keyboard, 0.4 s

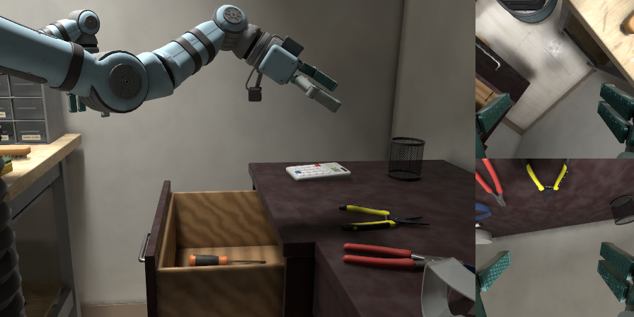R 175 87 756, 84 54 -5, 12 -9 99, 120. L -387 169 1101, 0 100 0, -77 0 64, 120. Camera 554, 0 25 97, 100 -1 0

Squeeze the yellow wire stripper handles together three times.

R> f43 L> f43 s1
